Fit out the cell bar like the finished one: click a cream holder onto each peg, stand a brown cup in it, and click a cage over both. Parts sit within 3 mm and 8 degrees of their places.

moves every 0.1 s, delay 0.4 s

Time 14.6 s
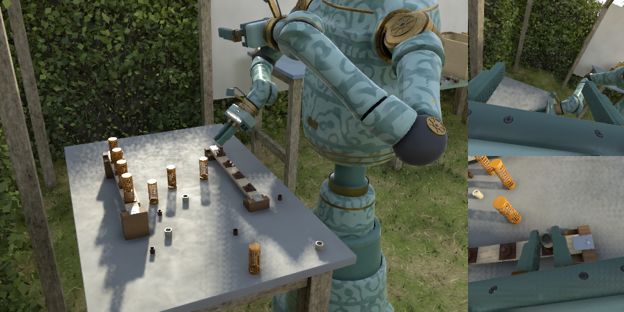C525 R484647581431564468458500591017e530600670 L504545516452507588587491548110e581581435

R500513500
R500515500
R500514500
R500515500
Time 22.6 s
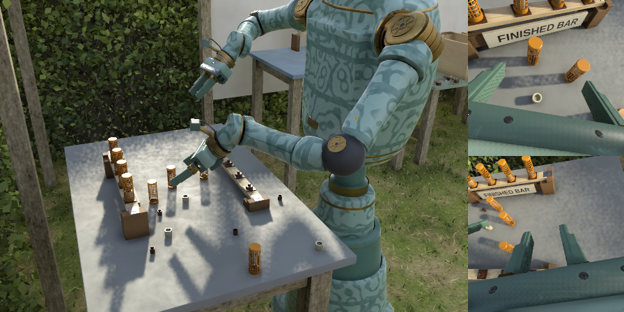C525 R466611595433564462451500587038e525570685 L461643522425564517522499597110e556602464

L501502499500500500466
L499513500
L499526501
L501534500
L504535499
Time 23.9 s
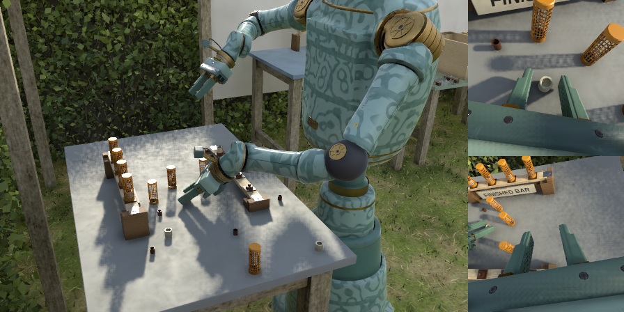C525 R466611595433564462451500587038e525570685 L463662521426565517522500597038e559608469

hold
hold
L500498500
L501488501
L503476503500501500500
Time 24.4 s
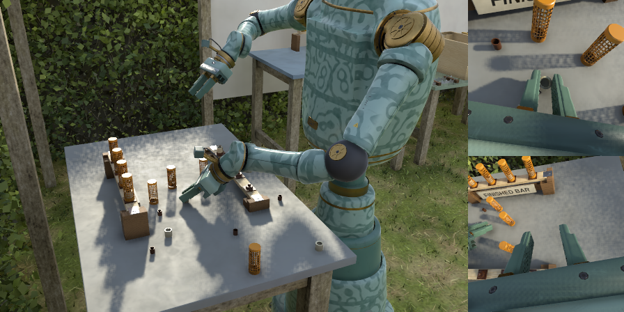C525 R466611595433564462451500587038e525570685 L463662521425565516522500598017e559608469

L508469510500502500500
L513467518500504500500
L519469528500505500500e502500499
L525474536500506500500
L529480541500507500500
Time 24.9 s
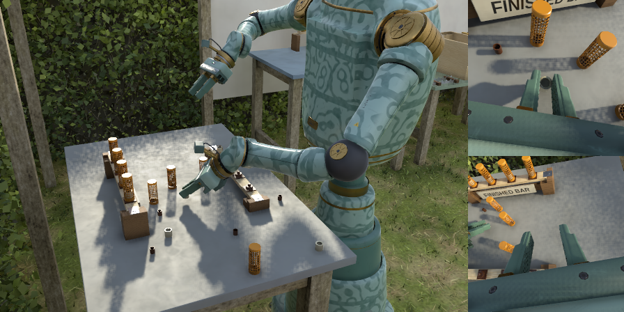C525 R466611595433564462451500587038e525570685 L464657521425564517522500598017e559606467

L530484543500508500500
L531489544500508500500
L531494544500508500500
L530501541500508500500
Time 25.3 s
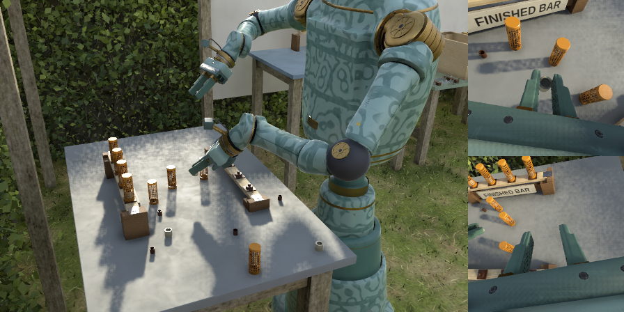C525 R466611595433564462451500587038e525570685 L472644532427564522528500596017e560606466

L527506537501507500500
L519511527501505500500
L511513516500503500500
L505514507
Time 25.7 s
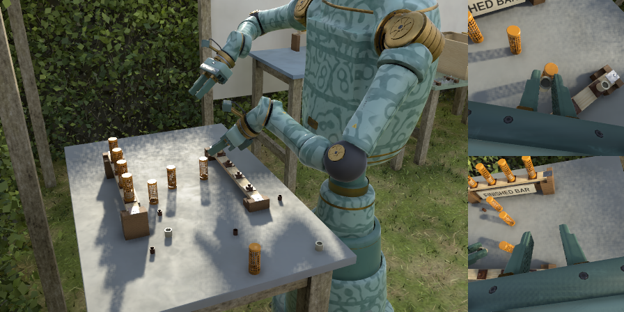C525 R466611595433564462451500587038e525570685 L485639550430564530539500592017e560610472

L503514502
L501509500
hold
hold
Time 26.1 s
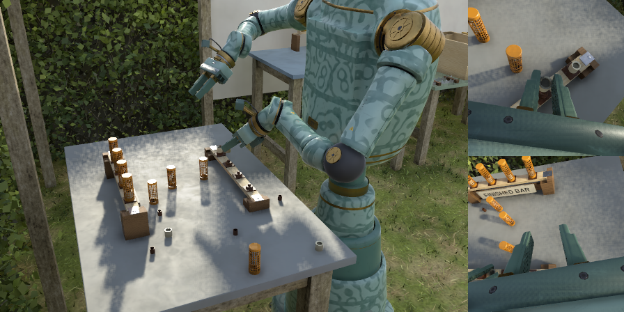C525 R466611595433564462451500587038e525570685 L493643562432564535546500589017e561613478

hold
hold
L500503499
L500507498
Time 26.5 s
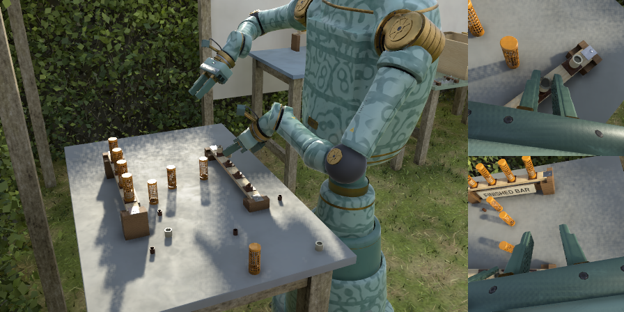C525 R466611595433564462451500587038e525570685 L494647563432564535546500589017e562614478

L501509499e505503501
L501508500e505504501
L500508500
L500510500
L501513499
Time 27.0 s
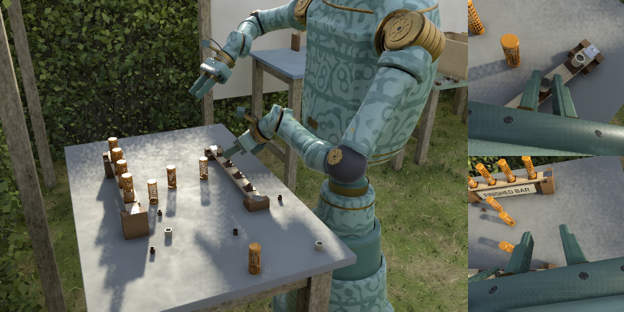C525 R466611595433564462451500587038e525570685 L493649562432564535546500589017e562614478

L500516499
L500516499
L500514499
hold
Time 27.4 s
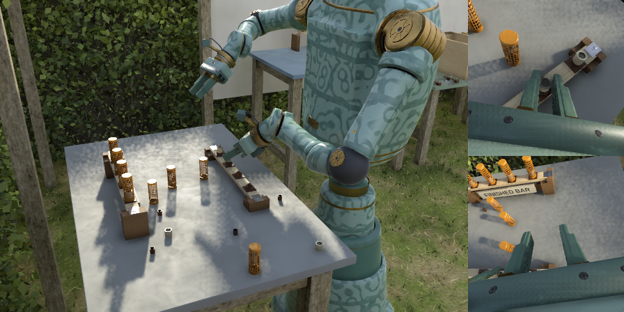C525 R467610595433564462451500587038e525570685 L494651563431563536546500589017e564615478

hold
L500510499
L500506499
L500502499
L500498499
hold
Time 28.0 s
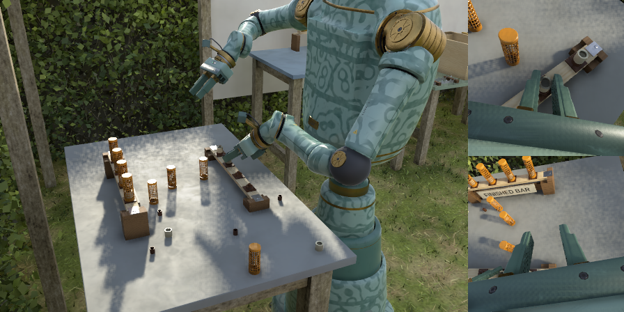C525 R467611595433564462451500587038e525570685 L494652563431562536547500589017e564616478

hold
L501499500
hold
hold
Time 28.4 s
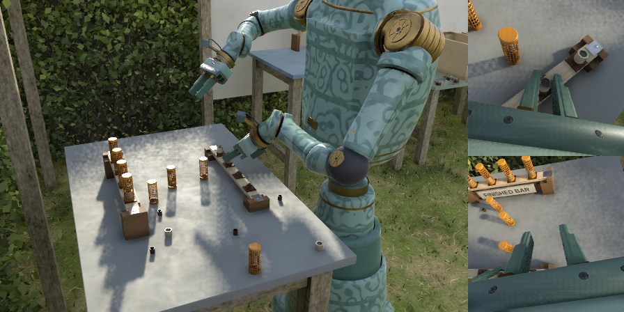C525 R466611596433564462451500587038e525570685 L494652563432564536547500588017e564615478

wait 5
L501499500500500500521
hold
hold
hold
hold
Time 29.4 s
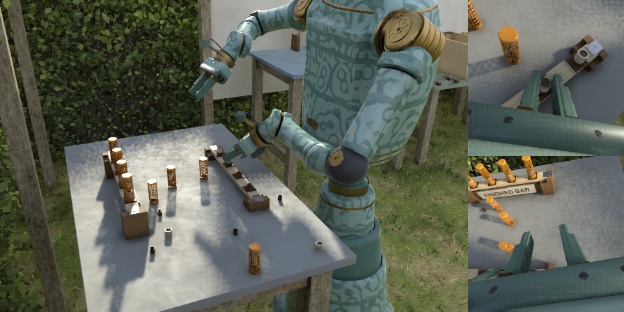C525 R466611595433564462451500587038e525570685 L494652563432564535546500589017e563615479

L500493499
L499482497
L496475490500499500500
L492475482500497500500
L486478470500494500500
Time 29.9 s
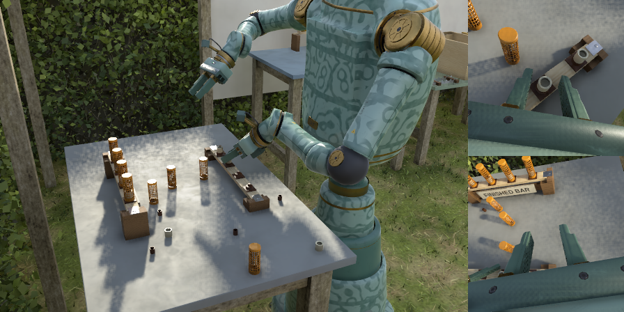C525 R466611595433564462451500587038e525570685 L494652563432564535546500589038e563615479

L481483459500492500500
L479487453500491500500
L478492451500491500500
L477495449500491500500
